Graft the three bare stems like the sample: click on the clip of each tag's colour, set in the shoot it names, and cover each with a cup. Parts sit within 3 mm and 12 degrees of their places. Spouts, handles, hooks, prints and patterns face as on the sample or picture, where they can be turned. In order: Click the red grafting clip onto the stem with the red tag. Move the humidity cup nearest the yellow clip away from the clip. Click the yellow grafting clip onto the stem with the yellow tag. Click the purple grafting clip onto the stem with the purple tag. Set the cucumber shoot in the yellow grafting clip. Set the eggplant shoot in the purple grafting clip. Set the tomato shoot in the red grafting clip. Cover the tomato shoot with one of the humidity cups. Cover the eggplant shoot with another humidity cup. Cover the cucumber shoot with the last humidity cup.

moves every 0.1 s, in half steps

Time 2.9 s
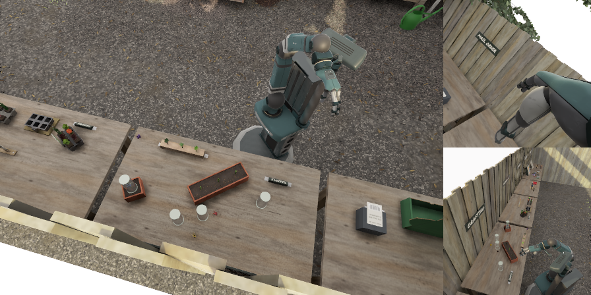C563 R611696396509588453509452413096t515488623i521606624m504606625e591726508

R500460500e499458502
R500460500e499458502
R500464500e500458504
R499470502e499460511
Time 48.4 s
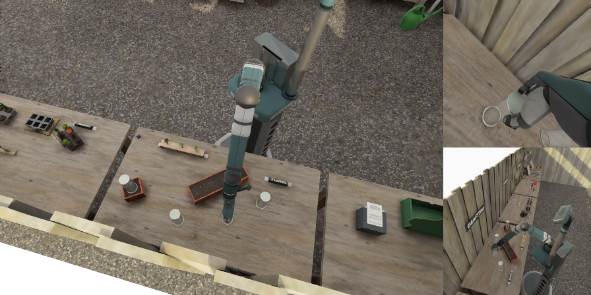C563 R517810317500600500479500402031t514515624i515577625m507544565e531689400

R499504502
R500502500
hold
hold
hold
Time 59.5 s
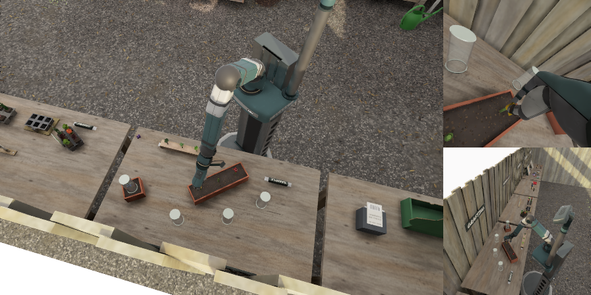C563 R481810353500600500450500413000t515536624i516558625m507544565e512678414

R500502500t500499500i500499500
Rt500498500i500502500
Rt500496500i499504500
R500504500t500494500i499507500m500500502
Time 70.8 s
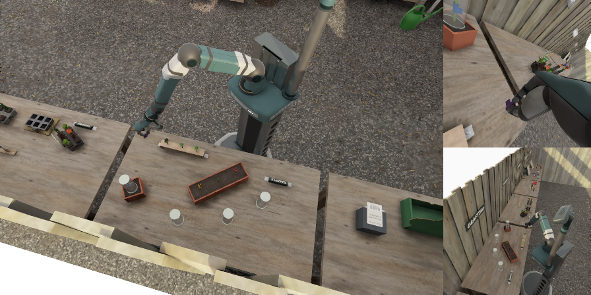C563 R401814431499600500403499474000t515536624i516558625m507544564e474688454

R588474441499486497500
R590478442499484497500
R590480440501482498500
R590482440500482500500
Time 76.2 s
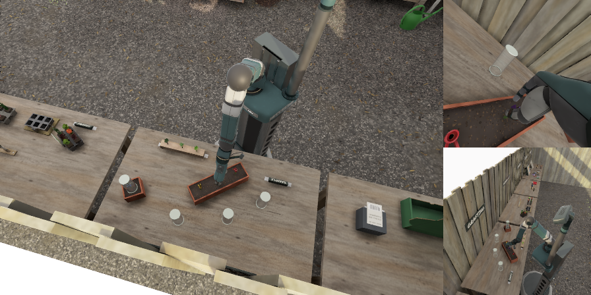C563 R507812360500600500465500406012t515528625i515566626m507544571e523675411

R495500475m499500502
R487500478m500500502
R480500481500502500500m500500502
R474498489500506500500
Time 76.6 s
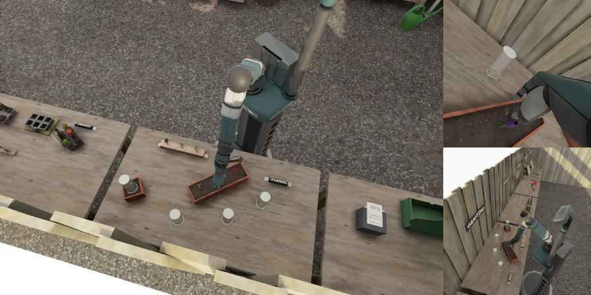C563 R505812355500600500464500407012t515528625i515566626m506544574e522676411

R470500498500506500500
R470500510500506500500
R476500517500506500500
R484498523500506500500
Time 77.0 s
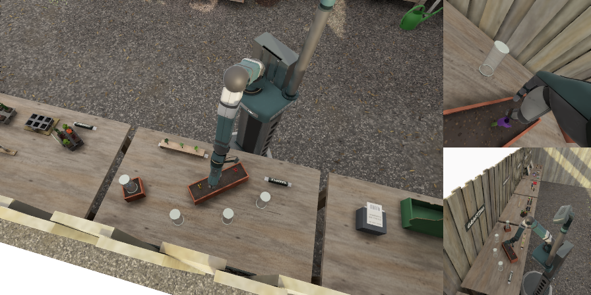C563 R500812356500600500460500408012t515528625i515566626m506544574e519676411

R489500526500506500500
R494500521
R498500513
R500498504
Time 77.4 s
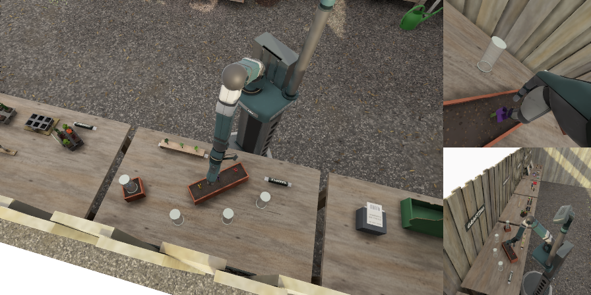C563 R498812361500600500458500409012t515528625i515566626m506544574e518676413

R500496500
R499486497
R500476496
R504474497500498500500
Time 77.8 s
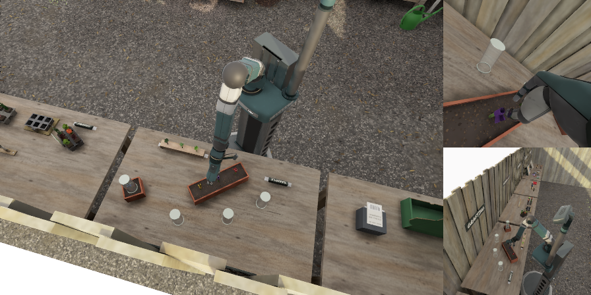C563 R498809360500600500458500409012t515528625i515566626m506544574e519674414

R507476499
R519486498500496500500
R526496497500494500500
R522502500
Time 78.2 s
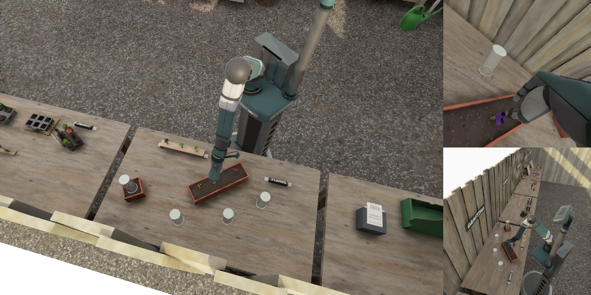C563 R502806360500600500460500408012t515528625i515566626m506544574e522671416

R512502499500498500500
hold
hold
hold
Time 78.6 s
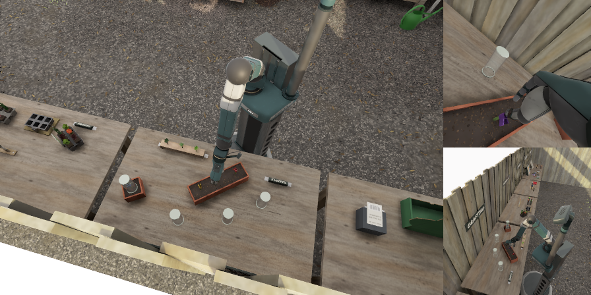C563 R503807360500600500461500408012t515528625i515566626m506544574e522671415

R503500508t500506500i501494500
R506500514
R508500520t500506500i501493500
R508500520t499505500i500494500
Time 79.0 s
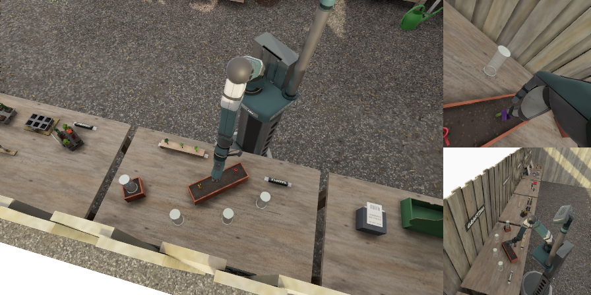C563 R504807363500600500461500408002t515534625i516559626m506544574e522670416

R506500514t499505500i500494500
R504502506t500505500i501493500
R501504503t501506499i501494499
R500506500t500503499i500497499
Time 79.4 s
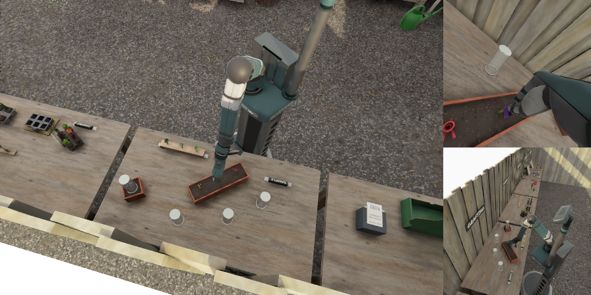C563 R505807364500600500461500408000t515540625i517552626m506544574e522670416

R500510500t501510496i502489496m500500499
R500512500t501514495i502485494m500500497
R500516500t501505498i501494498
R501518503t502517494i503483493m500500497
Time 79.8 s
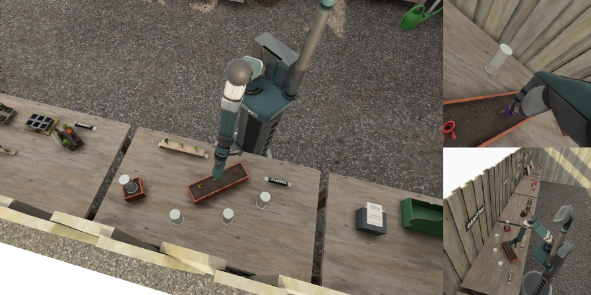C563 R505809364500600500461500408000t515541624i517551625m506544572e522672415

R501518503t504529486i506471484m500500497
Rt505535480i507465477m500500497
Rm500500497
Rm500500497
R499516502t506534481i507466478
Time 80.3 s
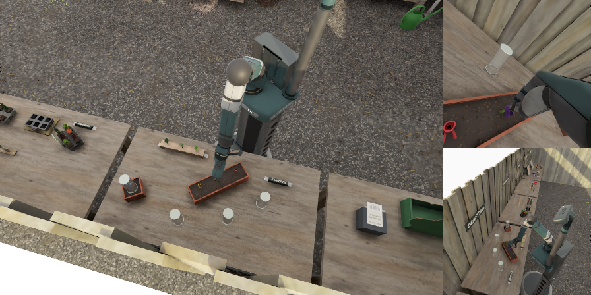C563 R505809364500600499461499408000t514542623i517550625m506544567e522672415

R499508502t504523488i504476486m500500501
R499502502t502502498i500498497m500500505
R499492502t501487501i498514500m500500507
R499480502t501486502i498515501m500500506
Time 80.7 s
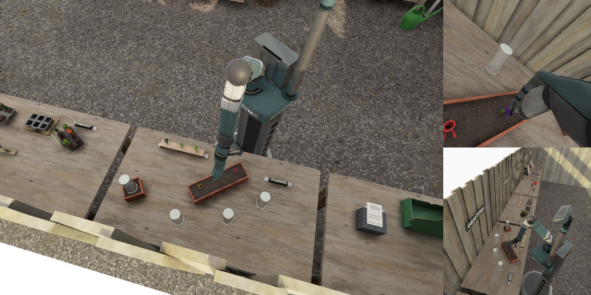C563 R505808364500600500461500408000t515540623i517553624m506544571e522671415

R498462499498504499500m500500502
R496452498496508496500m500500501
R492460498494512495500t500498500
R491478500494512495500
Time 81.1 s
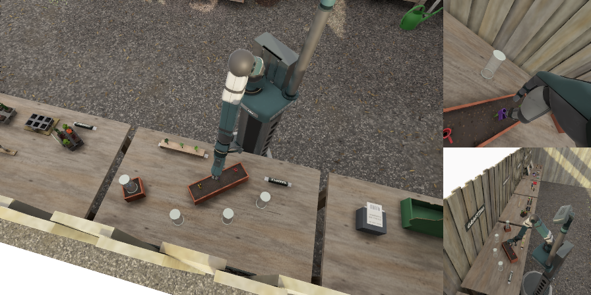C563 R504800364502600497457498410011t515528625i515565626m506544574e524666421

R494492499
hold
hold
hold
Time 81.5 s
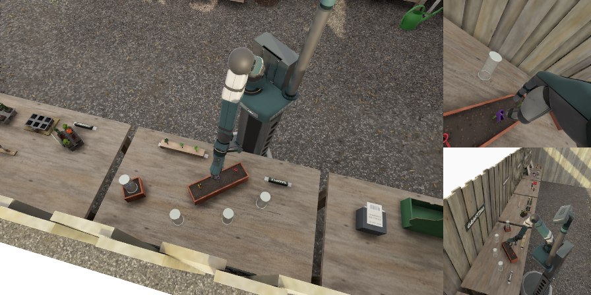C563 R504799363503600496454498411012t515528625i515565626m506544574e524665421

B498500496
B491500485
B482500469
R500498504 B473501453
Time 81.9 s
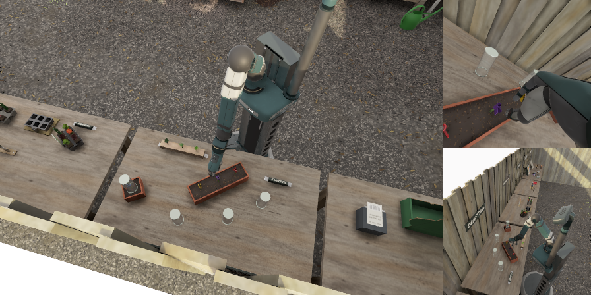C563 R501799370503600496449498414012t515528625i515565626m506544574e524665425

B466502440
B461502431
R500500500500502500500 B459503428
B459503428
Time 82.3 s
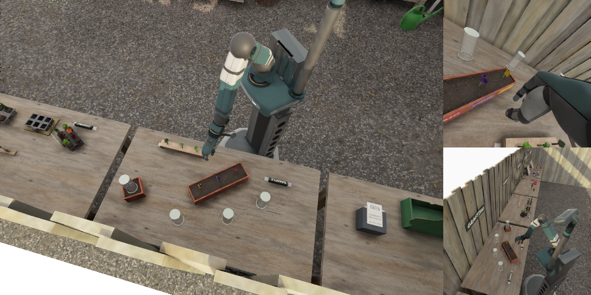C563 R492799393502600495433498426012t515528625i515565626m506544574e526665441

B461503433
R498500499500500500500 B466502443
B474501456
B483501471
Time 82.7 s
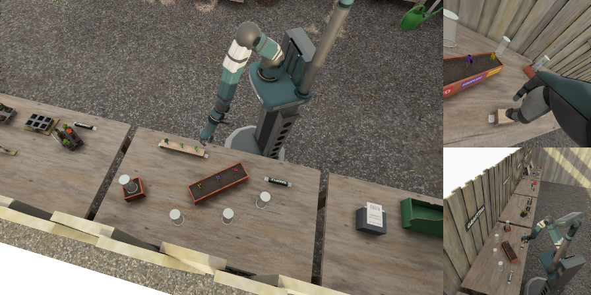C563 R490799412501600494422498437012t515528625i515565626m506544574e531665456

R498502499 B492500486
R499502497
hold
hold
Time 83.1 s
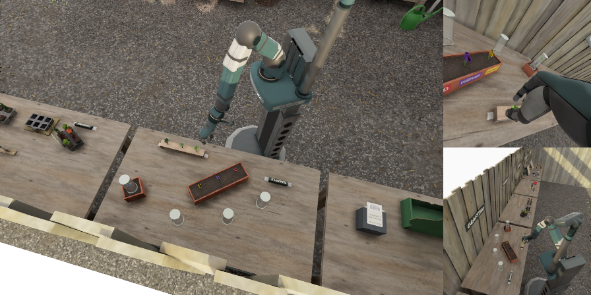C563 R490799413502600494421498438012t515528625i515565626m506544574e532665457

hold
hold
R496502503496506498500
R493506505492512498500
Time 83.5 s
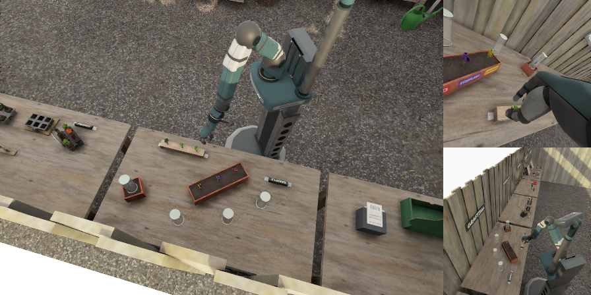C563 R489799413502600493420497441012t515528625i515565626m506544574e532665457

R489508508488516496500
R486510511484522496500
R483512512482526495500
R482516513480528495500
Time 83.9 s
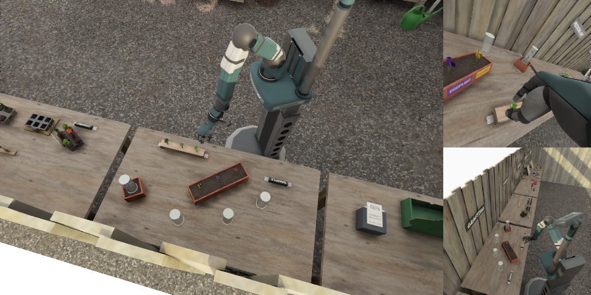C563 R486802415503598481411494455012t515528625i515565626m506544574e529668457

R481516515478530495500
R481516515476530495500
R481516515476528495500
R480518517476528495500
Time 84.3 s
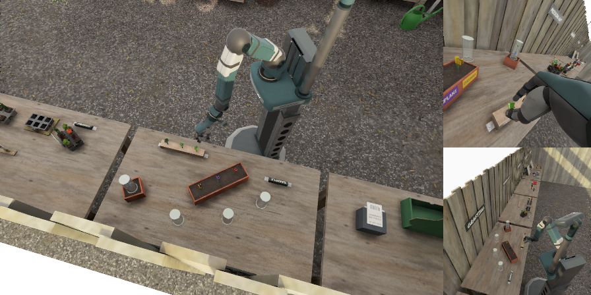C563 R483805417501593464403492476012t515528625i515565626m506544574e523672457

R480518517476528495500
R480518517476528495500
R481518515474526494500
R481518515474526494500
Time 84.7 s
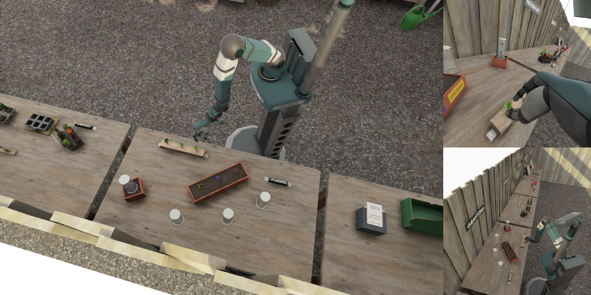C563 R479808419496585448400494497012t515528625i515565626m506544574e518679456

R481522515473526495500
R483526516473526495500
R483534516476524495500
R485542512478520495500
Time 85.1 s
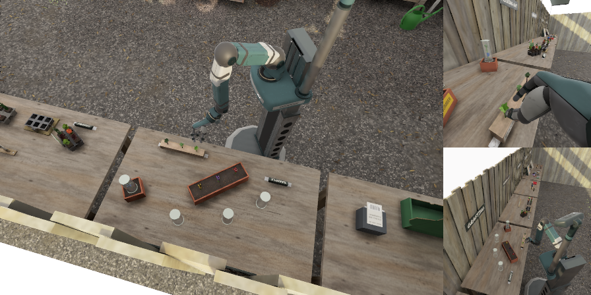C563 R475814422489575434401499515012t515528625i515565626m506544574e511688455

R491550509486512497500
R496552504
R499542502
R499526502
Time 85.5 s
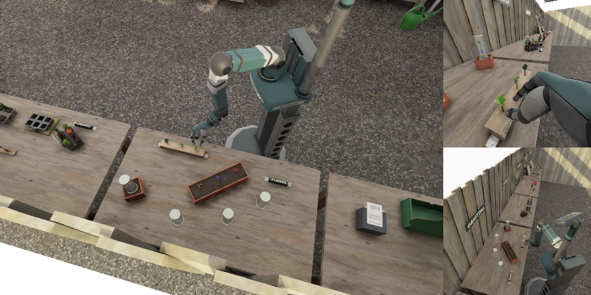C563 R474823422487572432402500519012t515528625i515565626m506544574e506699453

R499512502
R499506502
hold
hold
hold
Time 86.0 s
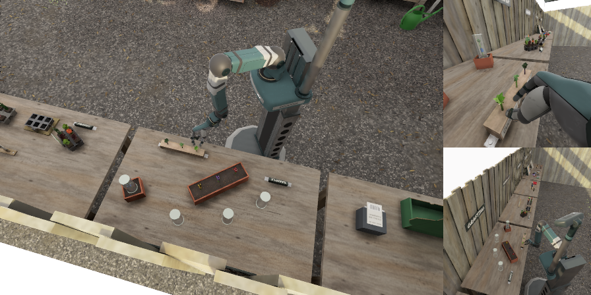C563 R474824422487572432402500519012t515528625i515565626m506544574e505701453

R500508491500498500500t500505499i500496499
R498516481500496500500t501512497i501489497m500500498
R496520471500494500500t500506499i500495499m500500499
R496516469500494500500t501511497i502490497m500500498
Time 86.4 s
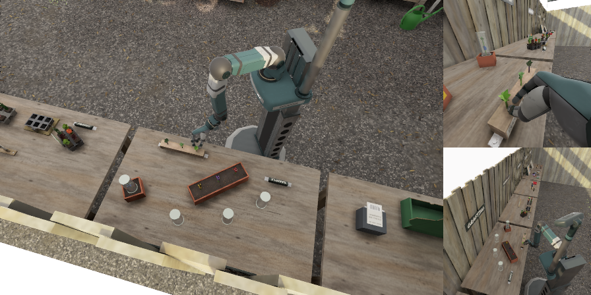C563 R473828418489572432401500516000t516536623i516558624m506544573e506703451

R496508476t499495502i499505502m500500501
R497504483500498500500i499506502
R500502491500498500500
Rt500497500
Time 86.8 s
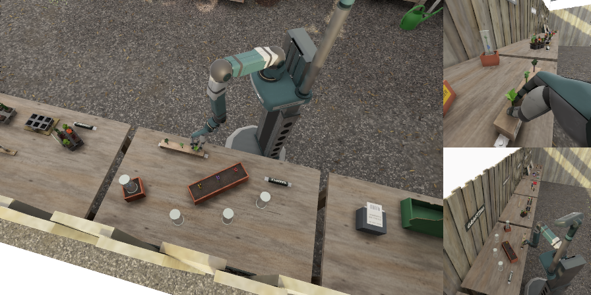C563 R473829415490572431401500514006t515532625i516562625m506544574e506705449

hold
hold
Rt500505500i500495500
hold
Ri501494500
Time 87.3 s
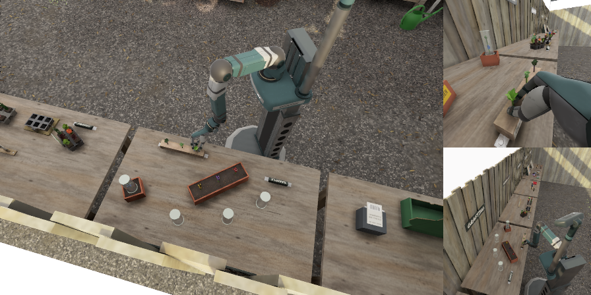C563 R473829415490572431401500514002t515535624i516559626m506544574e506705449

Rt500504500i501494500
Rt500504500i501495500
Rt500504500i501495499
Rt500502499
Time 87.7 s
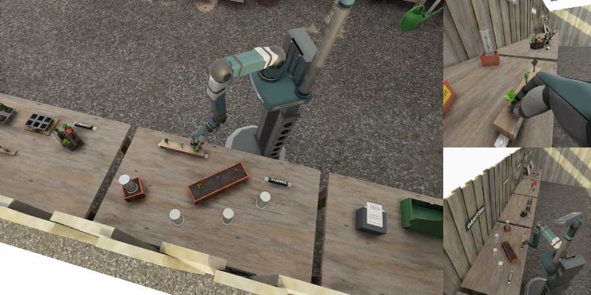C563 R473829415490572431401500514000t515537625i517554626m506544574e506705449

Rt501506497i501493497m500500498
Ri501493497m500500497
Rt501507498i501493498m500500497
Rm500500497
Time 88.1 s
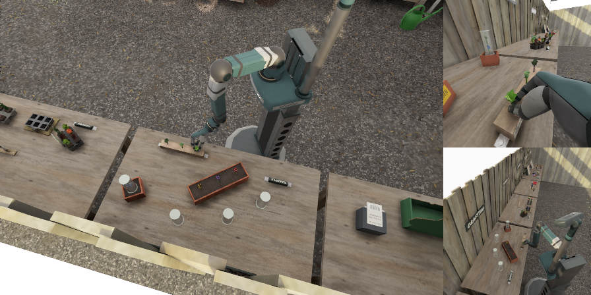C563 R473829415490572431401500514000t515538624i517553626m506544571e506705449

Rm500500497
Rm500500497
R500498500
R500488500m500500497
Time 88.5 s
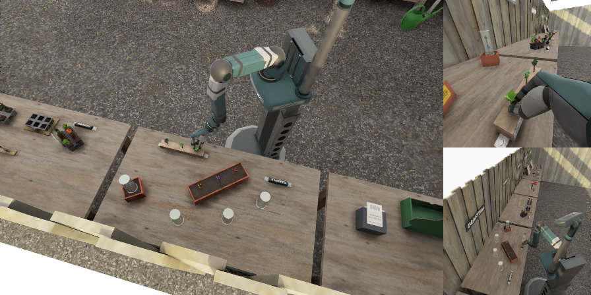C563 R473828415490572431401500514000t515538624i517553626m506544568e507705449

R499476497
R500460487500498500500
R504452470500494500500
R506448443500488500500
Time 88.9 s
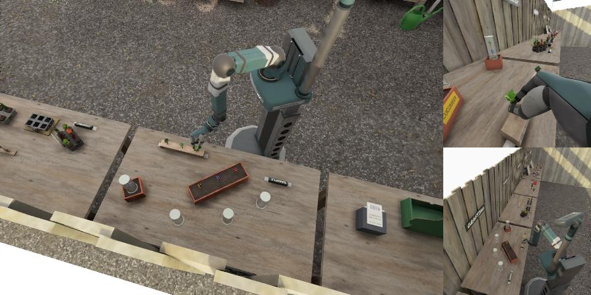C563 R473820411492572431401500511000t515538624i517553626m506544566e509698449

R510450418500484500500
R511452403500482500500
R513456399500482500500
R514458397500482500500
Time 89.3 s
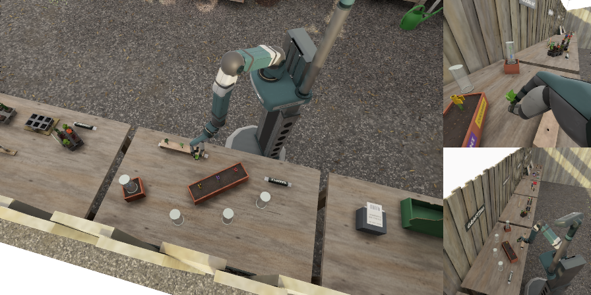C563 R476811391501572431400500499000t515538624i517553626m506544566e518690444

R515458398498484499500
R514458397498484499500
R513458399500486500500
R514460402500486500500
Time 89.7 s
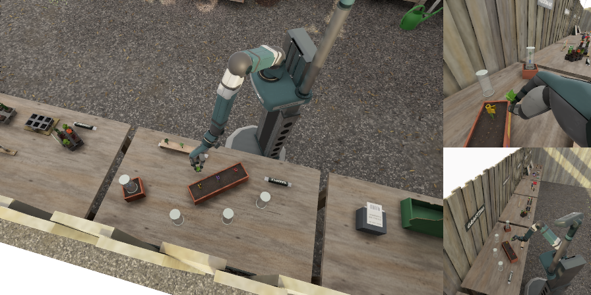C563 R478802370508572431401500488000t515538624i517553626m506544566e525686440

R514466406500488500500
R513480421500490500500
R508494439500492500500
R506508465
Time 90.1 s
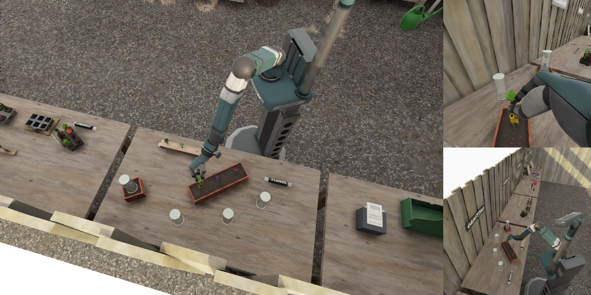C563 R481799355513572432402500481000t515538624i517553626m506544566e529687436

R502514487
R500512500
R500504500
hold
hold
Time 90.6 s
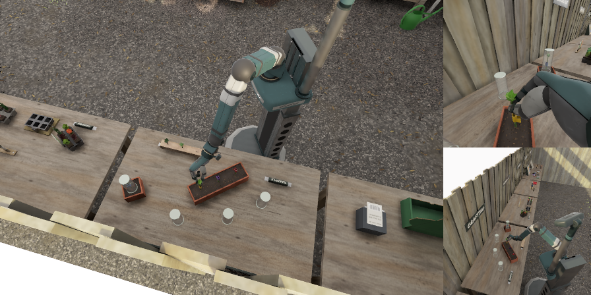C563 R481801354513572432402500481000t515538624i517553626m506544566e529690434

hold
R500508500
R500516500
R500518500
R500514500
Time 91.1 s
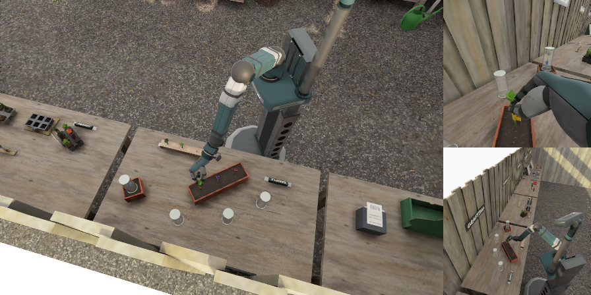C563 R481803354513572432402500481000t515538624i517553626m506544566e528692434

R500510500
R499508502
hold
hold
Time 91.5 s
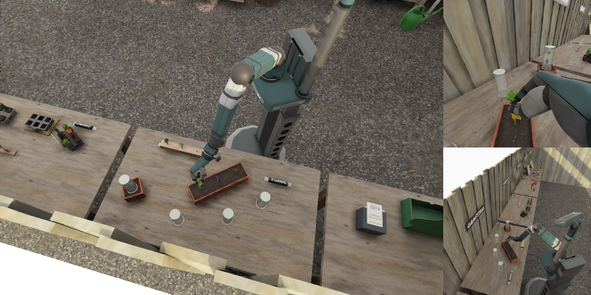C563 R481805354513572432402500481000t515538624i517553626m506544566e528693433

hold
R500504500
R499510502
R499512502
R499514502
